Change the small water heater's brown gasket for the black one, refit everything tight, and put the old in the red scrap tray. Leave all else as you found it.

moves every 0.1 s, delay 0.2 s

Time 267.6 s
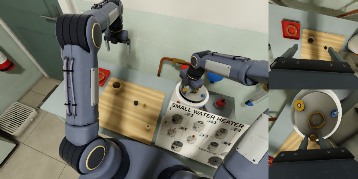C556 R570657355500600500557500418036e587557289 L477629404500600500596500473110e465552328 E520556

R500500499500443500500
R500500498500443500500
R500499499500443500500
R500499499500443500500e513513501
R500499499500444500500
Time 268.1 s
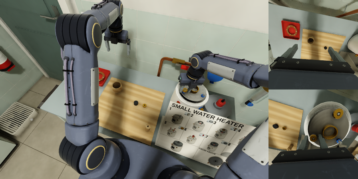C556 R570657354500600500599500512036e595562289 L477629404500600500596500473110e465552328 E520556

R500500499500443500500
R500500499500443500500
R500499499500444500500e512513502
R499499499500443500500
R500500499500444500500
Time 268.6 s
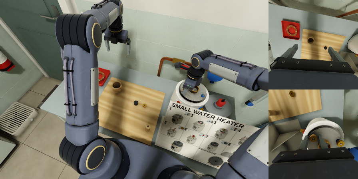C556 R570656354500600500537500593036e601567289 L477629404500600500596500473110e465552328 E520556

R500500498501443500500e510514501
R500499499501448500475
R500499499500467500500
R500499499500488500500
hold
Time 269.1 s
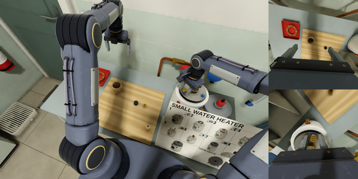C556 R570657354500600500442500582036e607574289 L477629404500600500596500473110e465552328 E520556

hold
hold
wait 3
R500500499500525500500
R500500499500549500500
R500500499500558500500e491491501
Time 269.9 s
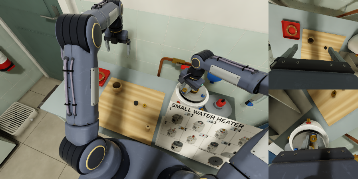C556 R570657354500600500442500582025e606573289 L477629403500600500596500473110e465552328 E520556

R500500498500559500500
R500500498500559500500
R500500498500559500500e490491502
R500500498500559500500
R500500498500559500500
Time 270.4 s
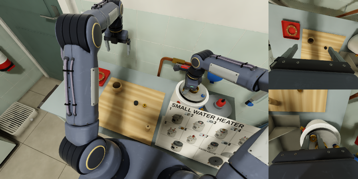C556 R570656355500600500546500589025e601567289 L477629404500600500596500473110e465552328 E520556

R500500498499559500500
R499500498499559500500
R499500497500560500500e488492502
R499500497500559500500
R499500497500559500500
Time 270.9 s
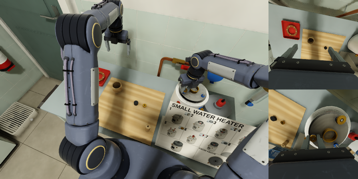C556 R570657355500600500600500509025e595562289 L477629404500600500596500473110e465552328 E520556

R499500497500559500500
R499500497500558500500
R499500498500559501500e487495502
R498500498500558501500
R498500498500559501500
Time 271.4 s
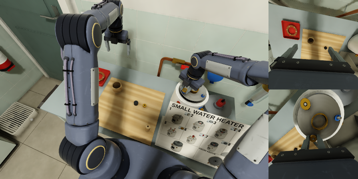C556 R570657355501600500552500415025e587557289 L477629403500600500596500473110e465552328 E520556

R498500498500559500500
R498500498500558500500e485496503
R498500498500560500500
R498500498500556500500
R499500499500534500500
